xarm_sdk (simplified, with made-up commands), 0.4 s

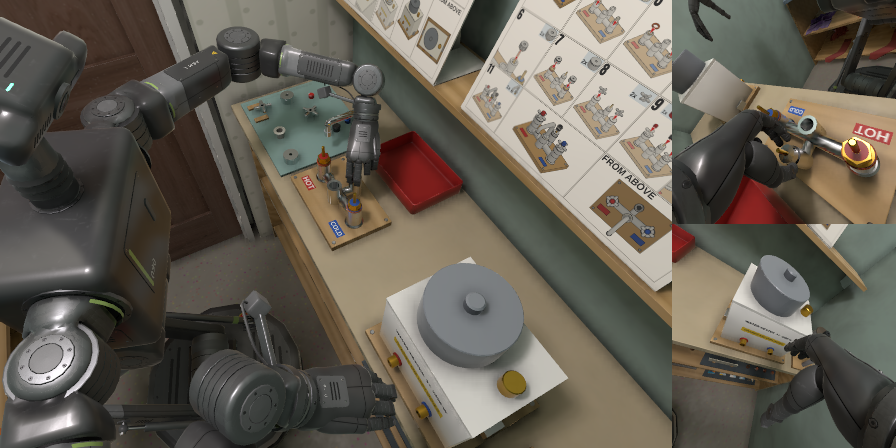R 363 -293 236, 0 0 -100, 100 0 0, 96, tips 15 -12 123, 21 106 124, 4 106 125, -13 107 122, -28 104 102. L 493 247 94, 0 0 -100, 30 95 0, 34, tips 15 -22 124, 24 -72 125, 6 -71 125, -10 -40 65, -22 -39 59. Base. Camera 347 -406 834, 8 56 -82, 99 -17 -2
right.set_servo_cartesian([362.9, -293.4, 236.5, -179.7, -0.2, 90.0])
right.set_gripper_position(850)
right.move_thumb(14.9, -12.1, 123.1)
right.move_index(21.1, 105.7, 124.2)
right.move_middle(3.9, 106.3, 125.3)
right.move_ring(-12.5, 106.7, 121.6)
right.move_little(-28.2, 104.4, 102.2)
left.set_servo_cartesian([493.2, 247.0, 93.8, 179.9, -0.2, 162.4])
left.set_gripper_position(304)
left.move_thumb(15.2, -22.3, 124.3)
left.move_index(23.5, -71.7, 125.5)
left.move_middle(5.9, -71.5, 125.4)
left.move_ring(-9.8, -40.2, 65.5)
left.move_little(-21.6, -39.1, 58.9)
base.move(0.0, 0.0, 0.0)

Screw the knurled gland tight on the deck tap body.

right.set_servo_cartesian([363.4, -293.7, 236.2, -179.7, -0.2, 90.0])
right.move_thumb(14.9, -12.0, 123.1)
left.set_servo_cartesian([493.4, 246.3, 93.3, 179.8, -0.3, 189.9])
left.set_gripper_position(306)
left.move_thumb(15.1, -22.4, 124.3)
left.move_index(23.5, -72.1, 125.5)
left.move_middle(5.8, -71.6, 125.3)
left.move_ring(-9.9, -40.7, 65.7)
left.move_little(-21.2, -39.3, 58.7)
base.move(-0.1, 0.0, 0.0)
